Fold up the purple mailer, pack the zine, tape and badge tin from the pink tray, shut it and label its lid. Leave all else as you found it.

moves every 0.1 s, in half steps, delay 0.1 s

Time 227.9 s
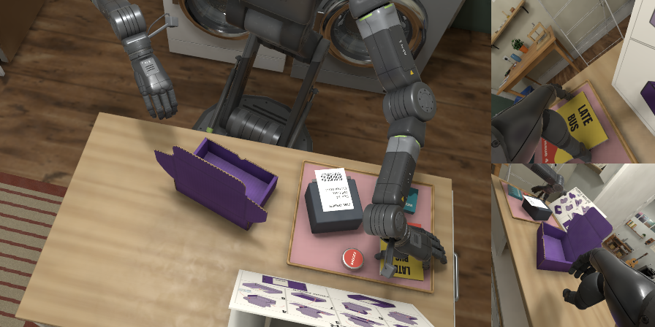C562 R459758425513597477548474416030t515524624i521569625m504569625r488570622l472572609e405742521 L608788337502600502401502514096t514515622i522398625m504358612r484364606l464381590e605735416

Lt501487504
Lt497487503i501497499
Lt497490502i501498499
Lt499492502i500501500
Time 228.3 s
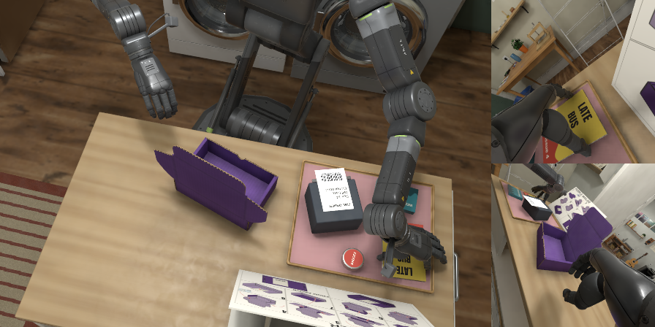C562 R459758425513597477548474416030t515524624i521569625m504569625r488570622l472572609e405742521 L607788337502600502401501514096t514508624i523392624m504358612r484364606l464381590e605735416

Lt502494501i500503501
hold
hold
L499504502502500501500
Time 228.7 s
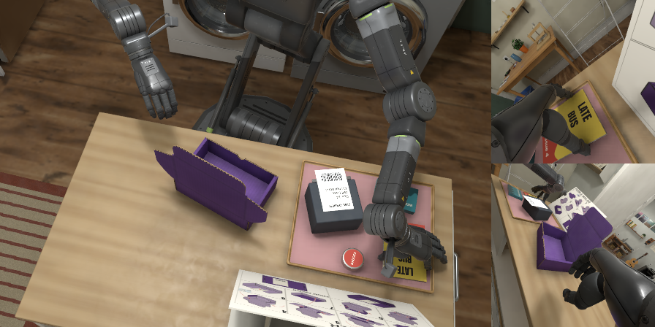C562 R459758425513597477548474416030t515524624i521569625m504569625r488570622l472572609e405742521 L608788337502600502401502514096t514508624i523393624m504358612r484364606l464381590e605735416

L496510502501500506500
L493512503
Li500505502
hold
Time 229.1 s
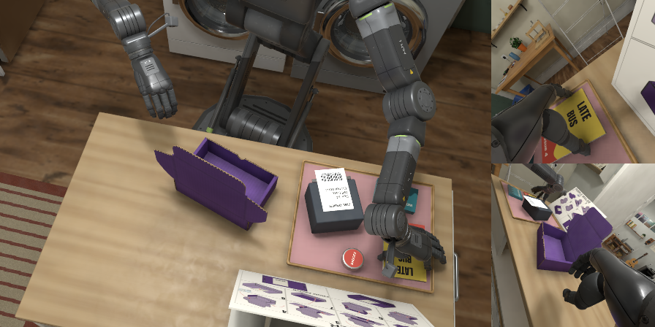C562 R459758425513597477548474416030t515524624i521569625m504569625r488570622l472572609e405742521 L607789337500600502401500514096t515507624i523391623m504358612r484364606l464381590e605735416

L496510502t501495501
L496512502
hold
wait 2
L497492498
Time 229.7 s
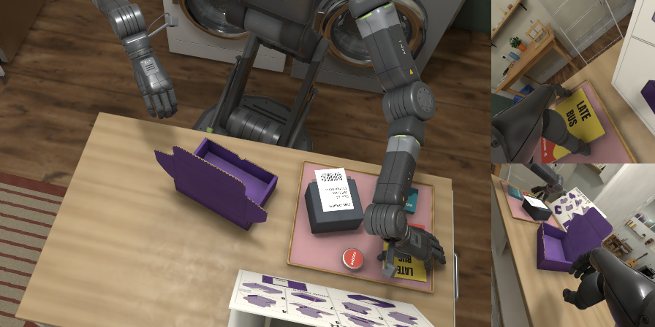C562 R459758425513597477548474416030t515524624i521569625m504569625r488570622l472572609e405742521 L607789337500600502401500513096t515508623i523390623m504358612r484364606l464381590e605735416

L492484490
L482486466
L476492450t499492502
L478496458t498491502
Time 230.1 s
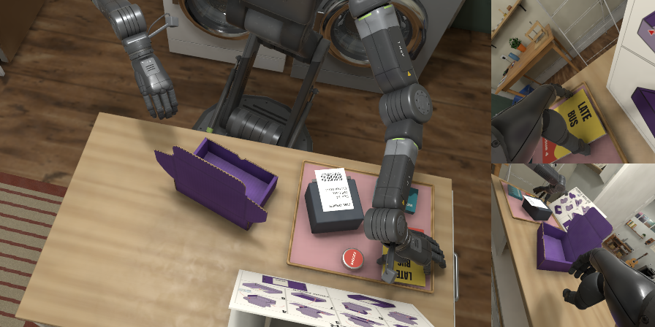C562 R459758425512597477548474416030t515524624i521569625m504569625r488570622l472572609e405742521 L606787333500600503401499514096t515507623i523393624m504358612r484364606l464381590e602734414

L486502481i500503501
Li501501501
L498504499499502502500t501497501
L500504500
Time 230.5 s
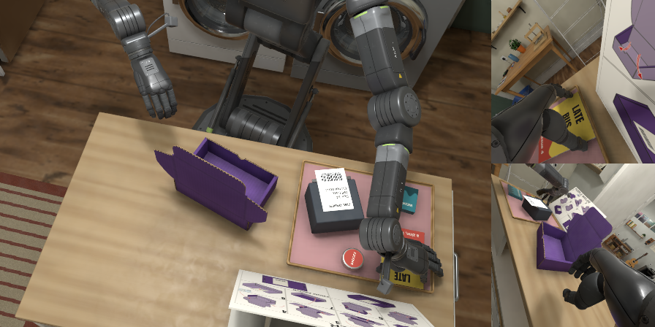C562 R459758425513597477548474416030t515524624i521569625m504569625r488570622l472572609e405742521 L603787329500600502401500514096t512501625i522393624m504358612r484364606l464381590e594731409

hold
hold
L498504503
L495504507
L494504508
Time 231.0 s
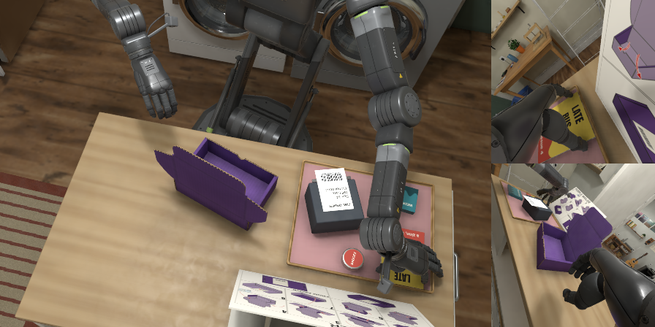C562 R459758425513597477548474416030t515524624i521569625m504569625r488570622l472572609e405742521 L603787329500600502401499514096t512500625i523393624m504358612r484364606l464381590e594732409

L494502508
L495494507t500497500
L498486506t498495501
Li500503501
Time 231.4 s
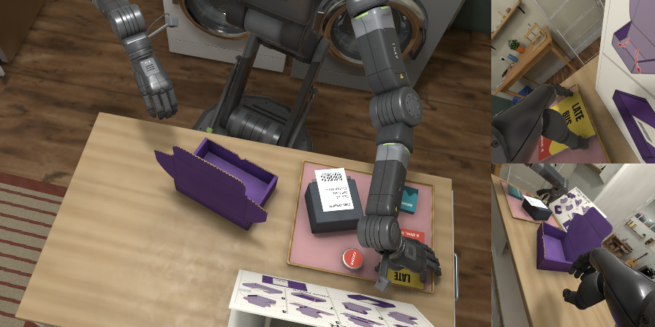C562 R459758425513597477548474416030t515524624i521569625m504569625r488570622l472572609e405742521 L602787330500600502401500514096t513498626i524392623m504358612r484364606l464381590e595732410

L501492503
hold
Lt500499500i500499500
hold
L501494503
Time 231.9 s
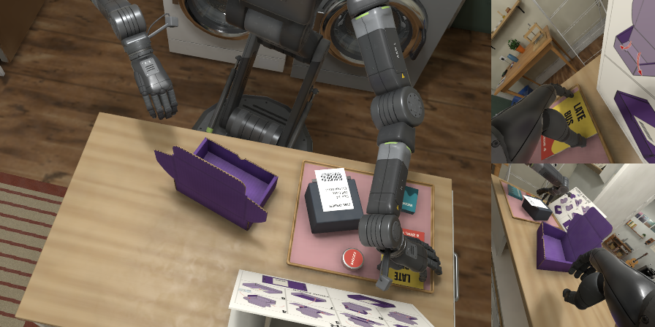C562 R459758425513597477548474416030t515524624i521569625m504569625r488570622l472572609e405742521 L602786330499600502401499514096t511494626i524394624m504358612r484364606l464381590e596732410

L502488504498498499500
R499498502 L503484502
hold
hold
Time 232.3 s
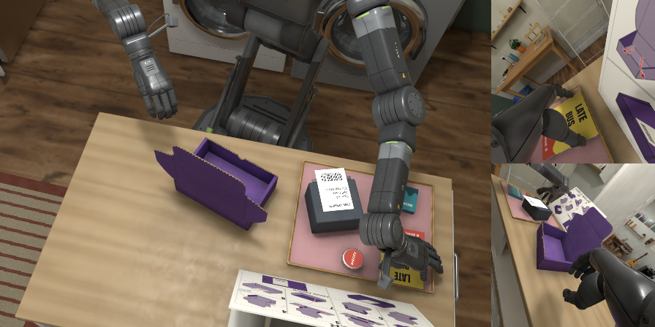C562 R459758425513597477548474416030t515524624i521569625m504569625r488570622l472572609e405742521 L603785330500600502401499513096t511494626i524394624m504358612r484364606l464381590e597732410

hold
Lt492508498i497500500
Lt491511497
L501496503t492512496
Lt495514495
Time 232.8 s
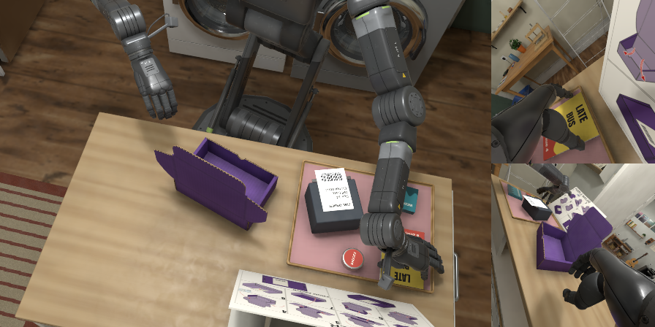C562 R459758425513597477548474416030t515524624i521569625m504569625r488570622l472572609e405742521 L603784330500600502401499514096t505500625i522394624m504358612r484364606l464381590e596732410

Lt497513495
Lt498512495
Lt499508496
Lt499505498
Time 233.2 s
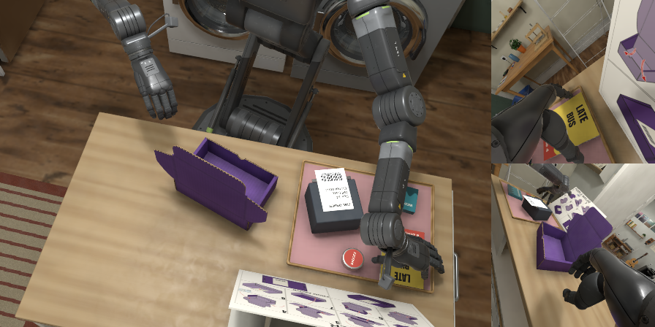C562 R459758425513597477548474416030t515524624i521569625m504569625r488570622l472572609e405742521 L603784330500600502401499514096t500516619i521394624m504358612r484364606l464381590e597732410

Lt500502499
Lt501501500
Lt500501499
hold
Lt500501500
Lt503495503
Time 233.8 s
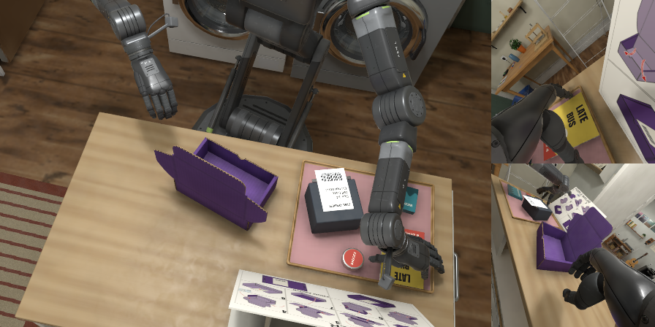C562 R459758425513597477548474416030t515524624i521569625m504569625r488570622l472572609e405742521 L603784330500600502401499514096t500521616i521394624m504358612r484364606l464381590e597732410

Lt503494503
Lt505495503
Lt502498502
Lt502499501
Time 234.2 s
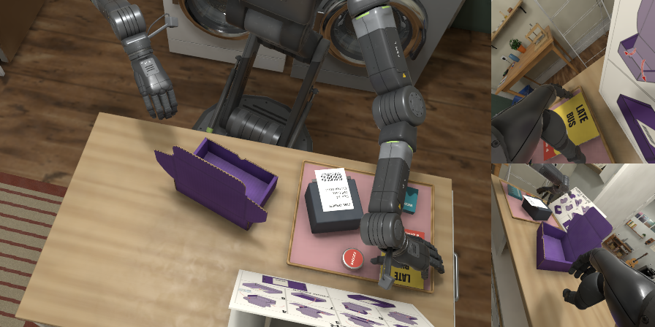C562 R459758425513597477548474416030t515524624i521569625m504569625r488570622l472572609e405742521 L603784330500600502401499514096t504516620i521394624m504358612r484364606l464381590e597732410

Lt503501500
Lt506501500
Lt504501500
Lt502500501
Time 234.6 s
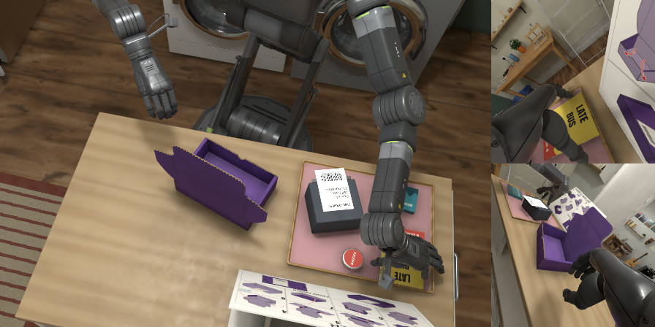C562 R459758425513597477548474416030t515524624i521569625m504569625r488570622l472572609e405742521 L603784330500600502401499514096t509517620i521394624m504358612r484364606l464381590e597732410

Lt502500501
hold
Lt506501500
Lt507501500
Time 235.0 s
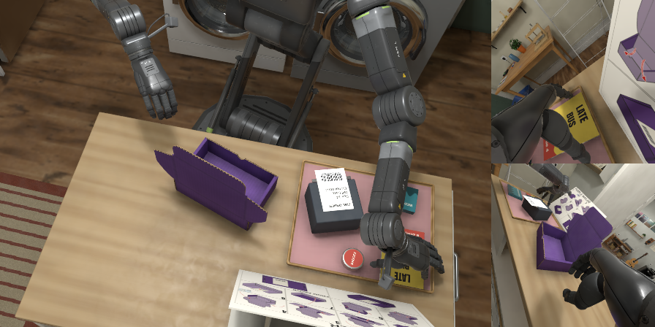C562 R459758425513597477548474416030t515524624i521569625m504569625r488570622l472572609e405742521 L603784330500600502401499514096t511517621i521394624m504358612r484364606l464381590e597732410

L501498506t506501500
L516506523501506498500t504500500
L529512542501512498500t503500500
L527514535501510498500
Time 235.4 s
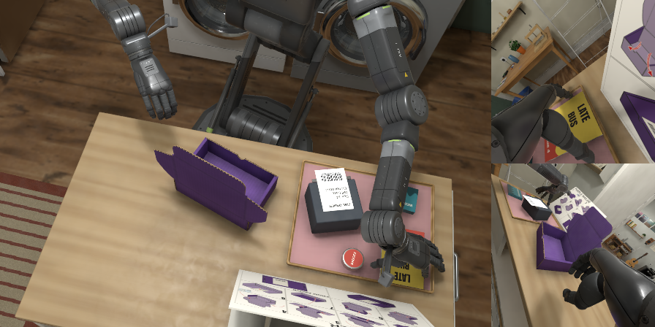C562 R459758425513597477548474416030t515524624i521569625m504569625r488570622l472572609e405742521 L605785333501600502401500516096t519518621i521394624m504358612r484364606l464381590e599733411

L513510516
L501508503
L497508501
R497500501 L497504501
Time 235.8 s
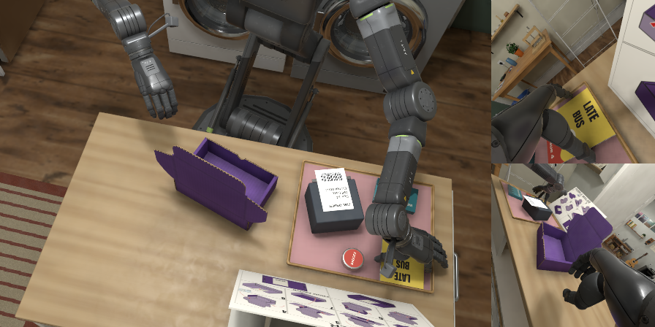C562 R459758425513597477548474416030t515524624i521569625m504569625r488570622l472572609e405742521 L608788336501600503402500519096t520518621i521394624m504358612r484364606l464381590e605735416

hold
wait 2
L499500502
L499502502
hold
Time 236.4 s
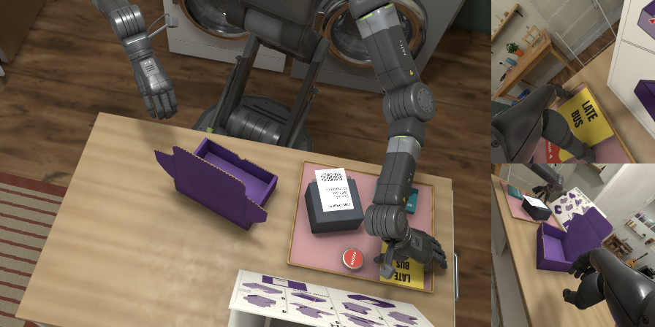C562 R459758425513597477548474416030t515524624i521569625m504569625r488570622l472572609e405742521 L607789336501600503402500519096t520518621i521394624m504358612r484364606l464381590e604735416

hold
hold
Li501501500
L499500502
hold
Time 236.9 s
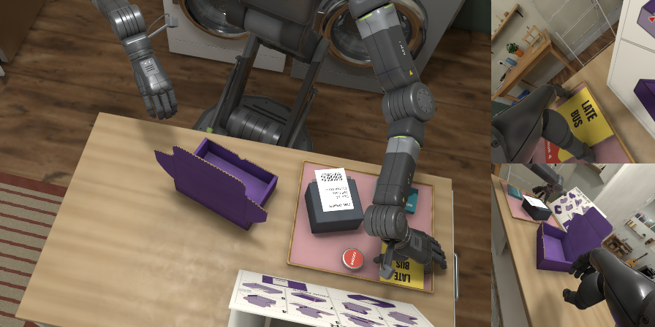C562 R459758425513597477548474416030t515524624i521569625m504569625r488570622l472572609e405742521 L607789336501600503402501519096t520518621i521394624m504358612r484364606l464381590e604735416

Li500503501
Lt502499500
Lt502497501
Lt502498501i499503501
Lt502503499
Lt503493502i499503501
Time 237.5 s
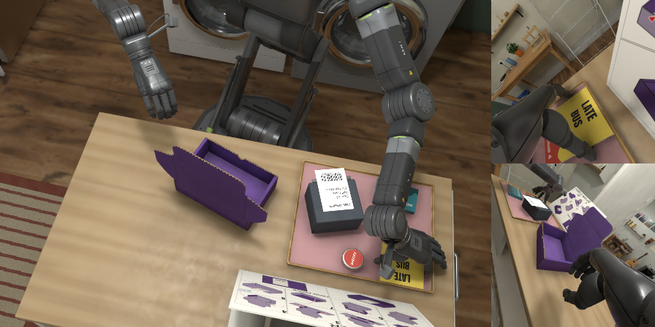C562 R459758425513597477548474416030t515524624i521569625m504569625r488570622l472572609e405742521 L607789336501600502402501519096t522516622i521395624m504358612r484364606l464381590e604735416

Lt502496501
Lt497493502i500503501
Lt499497501i501503501
Lt500498501
Lt500498501i502503501
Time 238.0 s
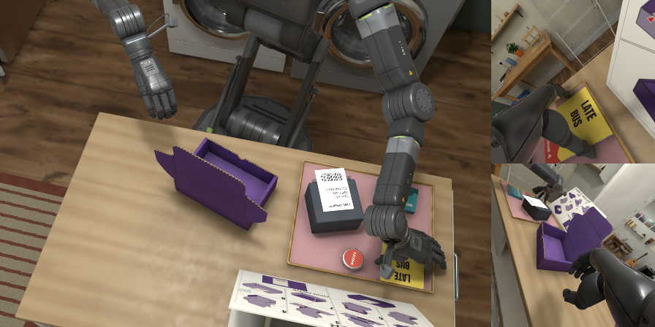C562 R459758425513597477548474416030t515524624i521569625m504569625r488570622l472572609e405742521 L607789336501600502402501519096t523514622i521395624m504358612r484364606l464381590e604735416

Lt501498501
Lt502498500
hold
Li500503501
L499500502t500497501i499503501
Lt499497501i498503501
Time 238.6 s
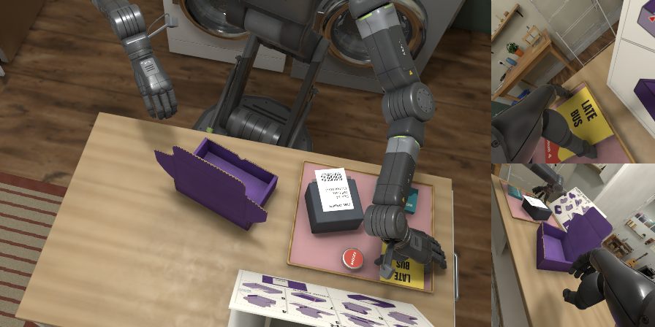C562 R459758425513597477548474416030t515524624i521569625m504569625r488570622l472572609e405742521 L607789336501600502402501519096t524514622i522395624m504358612r484364606l464381590e604735416

Lt500497501i498503501
L499502502499500497500t502498501i498504501
L499506502499500494500
L498508503499500494500t503498501i500504501
Lt505497501i501504502
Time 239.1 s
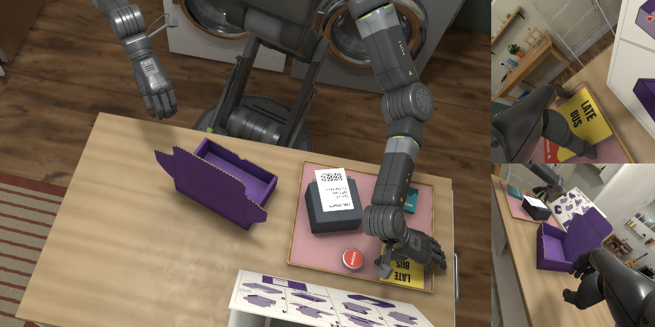C562 R459758425513597477548474416030t515524624i521569625m504569625r488570622l472572609e405742521 L607789336503600502402503519096t524515622i520396624m504358612r484364606l464381590e604736416

Lt506497501i502504502
Li503504502
Lt502497501i502503501
Lt498496501i501500500
Lt494496502
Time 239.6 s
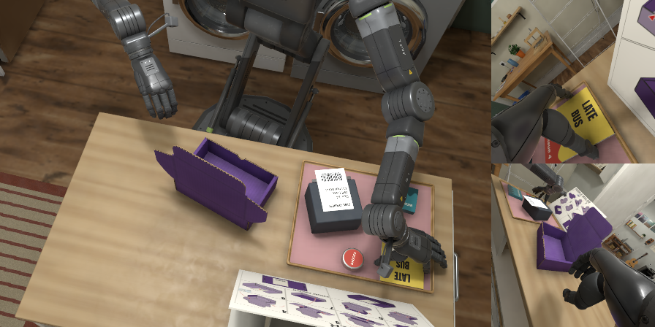C562 R459758425513597477548474416030t515524624i521569625m504569625r488570622l472572609e405742521 L608789336503600501402503519096t526515622i522396625m504358612r484364606l464381590e604736416

Lt490495501i499501500
Lt490495501i497502500
Lt486494501i498503501
Lt493488503i500507502
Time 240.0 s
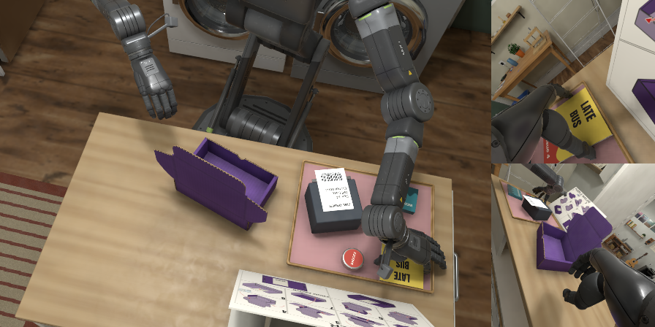C562 R459758425513597477548474416030t515524624i521569625m504569625r488570622l472572609e405742521 L607789335502600501402502519096t520514622i520395624m504358612r484364606l464381590e604736416

Lt503489503i501509502
hold
Lt503490503i500508502
Lt502490503
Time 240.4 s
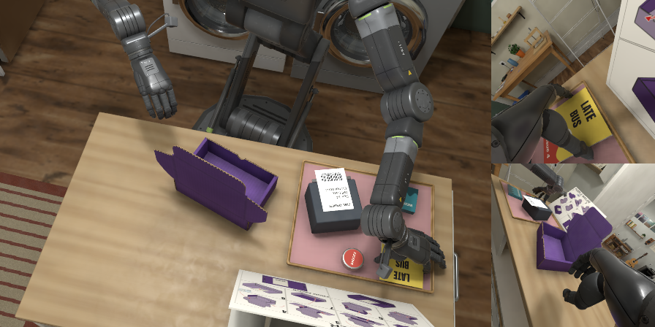C562 R459758425513597477548474416030t515524624i521569625m504569625r488570622l472572609e405742521 L607789336503600502402503519096t519514621i522396624m504358612r484364606l464381590e604736416

Lt502490503
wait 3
L501490506t503491503i499507502
L499476504
L495474487t503492503i499508502
L488482468t504493502
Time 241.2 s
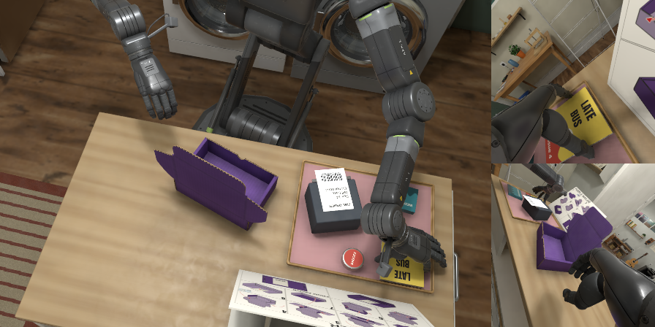C562 R459758425513597477548474416030t515524624i521569625m504569625r488570622l472572609e405742521 L607788336503600502402503519096t521513622i521396624m504358612r484364606l464381590e605736416

L485498468499500497500t504493502
L489506478t504493502
L495506489t502492503
hold
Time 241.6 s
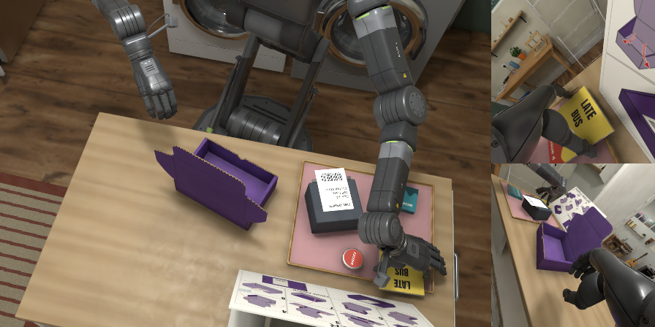C562 R459758425513597477548474416030t515524624i521569625m504569625r488570622l472572609e405742521 L605787330505600502402504519096t525513622i521396625m504358612r484364606l464381590e598734411

hold
hold
hold
Lt499496502i500504501
Lt500499500i500499500
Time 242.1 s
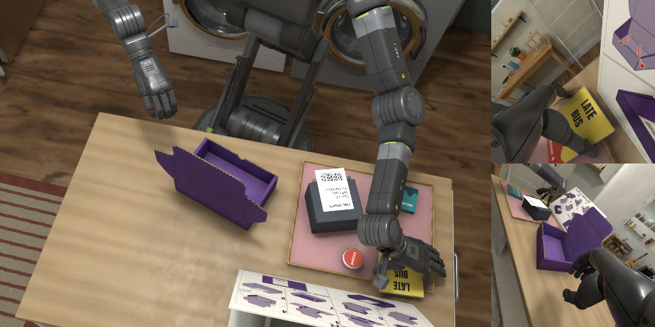C562 R459758425513597477548474416030t515524624i521569625m504569625r488570622l472572609e405742521 L605787330505600502402504519096t525513622i521396625m504358612r484364606l464381590e597733411

Lt500501499m500499499r500499499l500499499
Lt499502499i500499500m500498498r500498498l499498498
Lt500503498i500499499m500497497r500497497l499498497
Lt500503498i500497499m500499498r500498498l499497497
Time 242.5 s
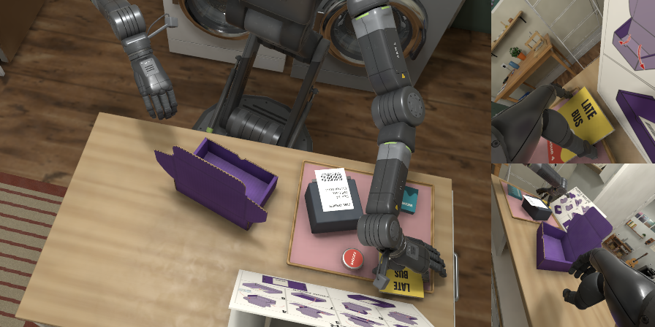C562 R459758425513597477548474416030t515524624i521569625m504569625r488570622l472572609e405742521 L605787330505600502402504519096t525515622i521395624m504357611r484363605l464380589e597733411

Lt496508495i500493496m500506502r502502500l502497496
Lt492512493i500483489m500512503r503501498l504496495
Lt493515490i500482487m500507498r503504499l504496496
Lt495513490i500483485m500503494r501502499l503497496
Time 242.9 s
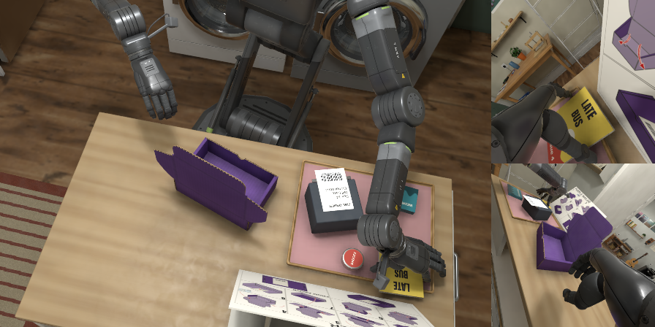C562 R459758425513597477548474416030t515524624i521569625m504569625r488570622l472572609e405742521 L605787330505600502402504519096t521523617i521388621m504363612r486363603l466378587e597733411

Lm500500495r501504501
Lt498504496m500503499r500504502
hold
Li500499500
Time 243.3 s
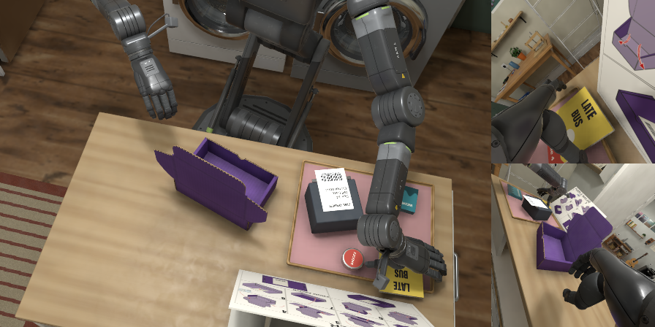C562 R459758425513597477548474416030t515524624i521569625m504569625r488570622l472572609e405742521 L605787330505600502402504519096t515536607i521371607m504368608r487368604l469375583e597733411

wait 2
L498498503500498500500
L497498508499494502500
L496496509499492502500
L498496511499492502500
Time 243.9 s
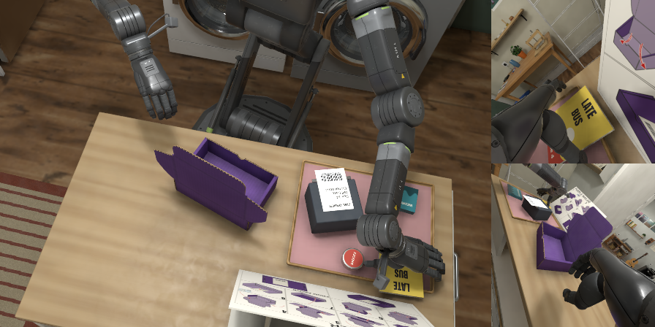C562 R459758425513597477548474416030t515524624i521569625m504569625r488570622l472572609e405742521 L605788330504600502402504517096t515536606i521370607m504369608r487369604l469375583e596733411

L497496508499494502500
hold
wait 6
Lt500495505i500506505m500507505r500506505l502504505
Lt500489509i500511509m500512509r500512509l503509510
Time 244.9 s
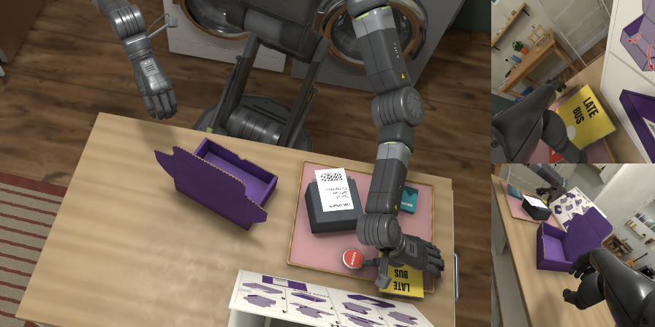C562 R459758425513597477548474416030t515524624i521569625m504569625r488570622l472572609e405742521 L604787331503600501401503514096t515536606i521370607m504369608r487369604l469375583e597734411

Lt500489509i500512510m500513510r500512510
Lt500491507i500512509m500512509r500512509l501510509
Lt501494504i500511507r500510507l500509508
Lt501495502i500507504m500505503r500506503l500504504
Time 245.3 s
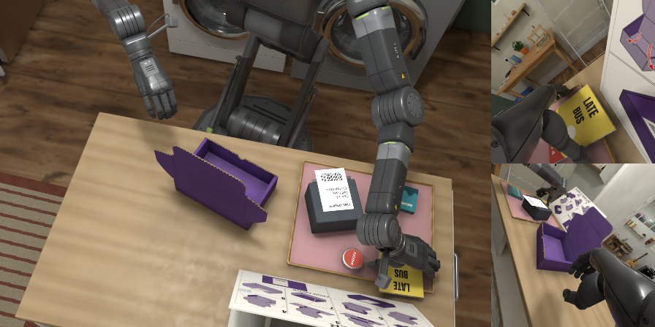C562 R459758425513597477548474416030t515524624i521569625m504569625r488570622l472572609e405742521 L604787331503600501401503514096t515525616i521383618m504383619r487382615l472385594e597734411

Lt500496502m500504502r500503502l500503503
Lt500495502
Lt500497501i500505502m500504501
Lt500505497i501501500m499500500
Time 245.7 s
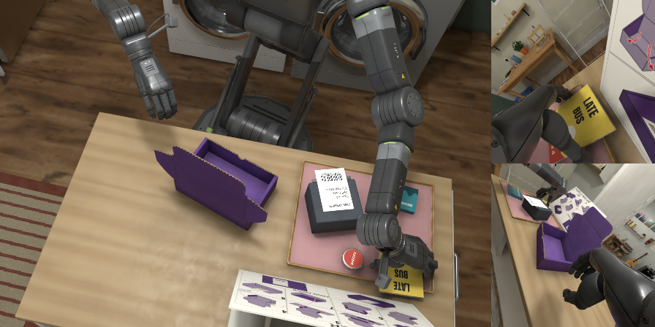C562 R459758425513597477548474416030t515524624i521569625m504569625r488570622l472572609e405742521 L604787331503600501401503514096t515518620i521390622m505389623r487389620l472391599e597734411

Lt500499501
Lt500489503i500504501m500502500l500501501
Lt500476506i499510503m500506501l500500499
Lt500501500i500498500m500499500
